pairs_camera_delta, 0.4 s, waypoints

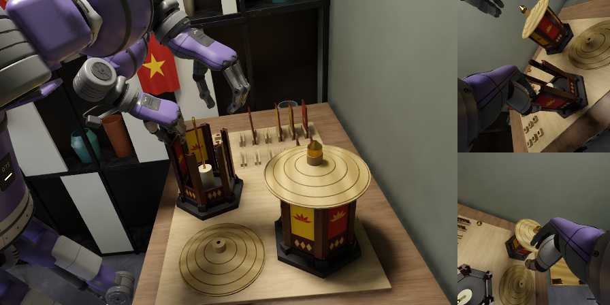R -11 -95 592, 14 83 54, 93 7 -36, 34, tips 15 22 124, 21 72 125, 4 71 125, -12 72 122. L -132 -30 776, 20 57 80, -98 5 21, 8, tips 15 -31 125, 15 -63 126, 6 -43 71, -10 -40 64. Base. Camera 564, -15 -83 -54

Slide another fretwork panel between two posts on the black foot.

R: position x=+0 y=+0 z=+0 rotation rx=+0.0 ry=-0.7 rz=-0.3 grip=+1 thumb thumb_x=+0 thumb_y=+0 thumb_z=+0 middle middle_x=+0 middle_y=+0 middle_z=+0 ring ring_x=+0 ring_y=+0 ring_z=+0 | L: position x=-1 y=-5 z=-3 grip=-1 thumb thumb_x=+0 thumb_y=+0 thumb_z=+0 index index_x=+0 index_y=+0 index_z=+0 middle middle_x=+0 middle_y=-1 middle_z=+4 ring ring_x=+0 ring_y=+0 ring_z=+2 | base forward=+0 left=+0 turn_left=+0.0
